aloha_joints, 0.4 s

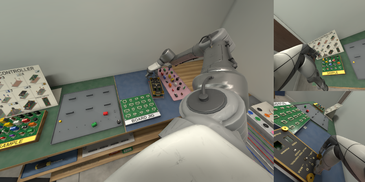R joints 58 85 -107 68 -7 49 66, 549 -570 58, 1 0 -100, 51 86 0, 14, tips 16 29 122, 18 72 124, 7 47 80, -11 43 71. L joints 51 73 -16 127 73 -99 54, 579 344 418, 0 0 -100, -100 0 0, 104, tips 9 10 133, 25 -112 135, 6 -113 135, -11 -113 131. Torso joints 827. Base. Head -39 48. Camera 115 -51 643, 51 -42 -75, -63 -77 0
[0.893, 1.282, -0.283, 2.212, 1.269, -1.729, 0.943, 1.00, 0.009, 0.010, 0.133, 0.025, -0.112, 0.135, 0.006, -0.113, 0.135, -0.011, -0.113, 0.131, 1.006, 1.475, -1.861, 1.179, -0.130, 0.860, 1.145, 0.14, 0.016, 0.029, 0.122, 0.018, 0.072, 0.124, 0.007, 0.047, 0.080, -0.011, 0.043, 0.071, 0.827, 0.000, 0.000, 0.000, -0.686, 0.844]

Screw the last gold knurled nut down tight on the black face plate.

[0.896, 1.284, -0.281, 2.212, 1.273, -1.731, 0.943, 1.00, 0.009, 0.010, 0.133, 0.025, -0.112, 0.135, 0.006, -0.113, 0.135, -0.011, -0.113, 0.131, 1.101, 1.191, -1.979, 0.667, -0.365, 1.532, 0.552, 0.14, 0.016, 0.029, 0.122, 0.018, 0.072, 0.123, 0.006, 0.047, 0.080, -0.011, 0.043, 0.070, 0.826, 0.000, 0.000, 0.000, -0.684, 0.844]
